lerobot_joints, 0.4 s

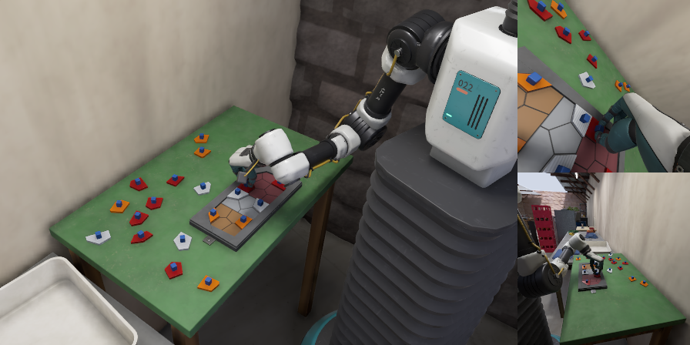R joints -14 21 113 -20 -103 71, 266 -430 897, -23 -8 -97, 26 -96 1, 2, tips 15 34 124, 16 57 126, 6 45 65, -10 41 57, -22 41 52. Torso joints 448. Base. Camera 825 344 1726, -47 -61 -64, -81 59 3
{"j1.pos": -13.6, "j2.pos": 21.4, "j3.pos": 113.4, "j4.pos": -19.6, "j5.pos": -103.1, "j6.pos": 70.7, "grip.pos": 2, "thumb_x.pos": 14.9, "thumb_y.pos": 33.7, "thumb_z.pos": 124.3, "index_x.pos": 15.9, "index_y.pos": 56.7, "index_z.pos": 125.6, "middle_x.pos": 6.4, "middle_y.pos": 44.7, "middle_z.pos": 64.6, "ring_x.pos": -10.3, "ring_y.pos": 41.5, "ring_z.pos": 57.5, "little_x.pos": -21.6, "little_y.pos": 41.2, "little_z.pos": 52.2, "t1.pos": 448.4, "forward.pos": 0.0, "left.pos": 0.0, "turn_left.pos": 0.0}

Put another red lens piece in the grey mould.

{"j1.pos": -13.6, "j2.pos": 21.4, "j3.pos": 113.3, "j4.pos": -19.5, "j5.pos": -103.0, "j6.pos": 70.7, "grip.pos": 7, "thumb_x.pos": 15.0, "thumb_y.pos": 29.7, "thumb_z.pos": 124.2, "index_x.pos": 16.0, "index_y.pos": 60.5, "index_z.pos": 125.6, "middle_x.pos": 6.3, "middle_y.pos": 44.1, "middle_z.pos": 64.7, "ring_x.pos": -10.3, "ring_y.pos": 40.7, "ring_z.pos": 57.5, "little_x.pos": -20.9, "little_y.pos": 40.3, "little_z.pos": 52.7, "t1.pos": 448.4, "forward.pos": -0.1, "left.pos": 0.0, "turn_left.pos": 0.0}
